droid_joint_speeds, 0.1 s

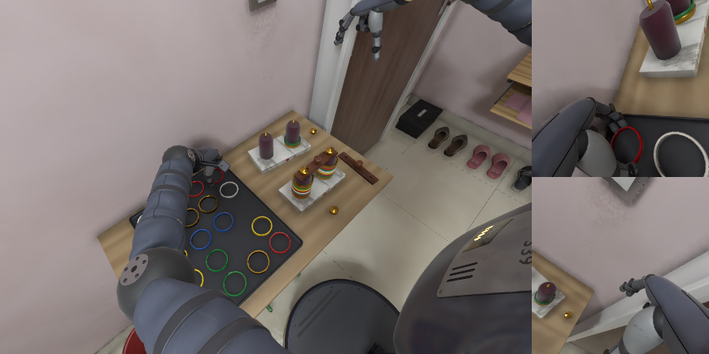R joints 61 69 -43 110 -114 82 -147, 540 -360 324, 0 0 -100, 100 0 0, 96, tips 15 -12 123, 24 105 124, 6 106 125, -10 40 66, -22 39 60. L joints 63 16 -81 46 88 -39 -29, 678 65 19, 1 -1 -100, -64 77 -1, 52, tips 14 -10 124, 25 -76 126, 7 -77 126, -10 -40 66, -21 -39 59. Torso joints 751. Base. Camera 209 222 645, 45 -35 -82, -65 -76 -3

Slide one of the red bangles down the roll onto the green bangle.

[0.00, 0.00, 0.00, -0.01, 0.00, 0.00, 0.00, 0.00, 0.000, 0.000, 0.000, 0.000, 0.000, 0.000, 0.000, 0.000, 0.000, 0.000, 0.000, 0.000, 0.000, 0.000, 0.000, 0.02, 0.00, 0.00, 0.01, 0.00, -0.02, 0.01, 0.60, 0.000, -0.014, 0.001, 0.000, 0.000, 0.000, 0.000, 0.000, 0.000, 0.000, 0.000, -0.015, 0.001, 0.000, -0.022, 0.000, 0.000, 0.000, 0.00]
